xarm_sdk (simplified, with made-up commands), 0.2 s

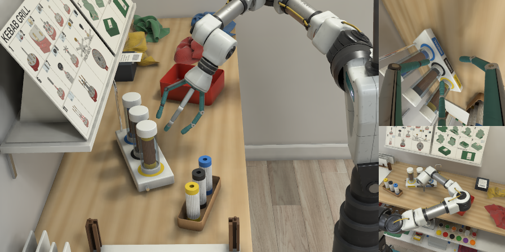R 597 -134 96, 57 26 -78, -71 64 -31, 85, tips 0 -44 200, 51 30 199, -38 22 200. Base. Camera 401 1331 1042, 8 -84 -54, -100 -6 -5
arm.set_servo_cartesian([597.4, -133.6, 95.8, -158.5, 33.0, -120.0])
arm.set_gripper_position(413)
arm.move_thumb(0.0, -43.7, 199.5)
arm.move_index(51.3, 30.0, 199.5)
arm.move_middle(-37.5, 22.1, 199.6)
base.move(0.0, 0.0, 0.0)

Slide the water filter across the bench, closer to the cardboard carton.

arm.set_servo_cartesian([617.0, -189.7, 95.3, -158.3, 33.2, -113.4])
arm.set_gripper_position(400)
arm.move_thumb(0.0, -44.1, 199.5)
arm.move_index(47.4, 28.0, 199.5)
arm.move_middle(-38.5, 22.4, 200.1)
base.move(0.0, 0.2, 0.0)
